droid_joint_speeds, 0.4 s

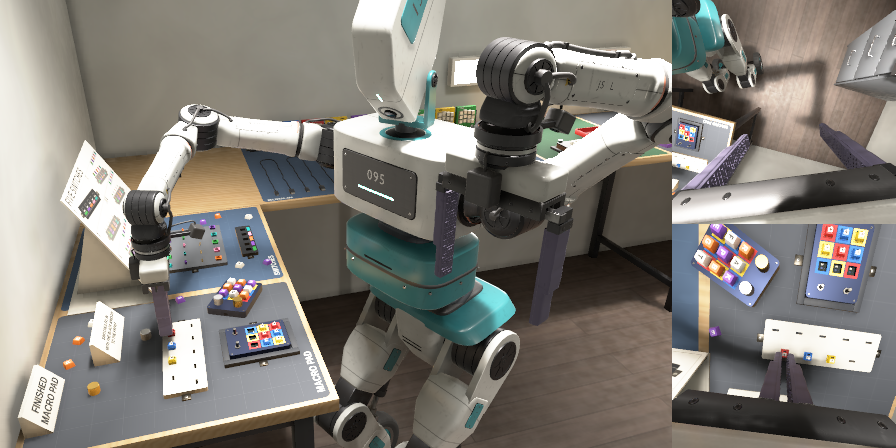R joints 105 33 -113 83 -76 77 -109, 530 -196 832, 0 0 -100, 42 91 0, 10. L joints 3 135 16 95 137 -101 14, 343 398 1126, 0 0 -100, 0 100 0, 128. Torso joints 267. Base. Camera 857 723 1492, -58 -69 -43, -76 65 -1

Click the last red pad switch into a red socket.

[0.01, 0.00, 0.01, 0.01, 0.01, 0.01, 0.00, 1.00, 0.00, 0.00, 0.00, 0.00, 0.00, 0.00, 0.00, 0.00, 0.000, 0.000, 0.000, 0.000]
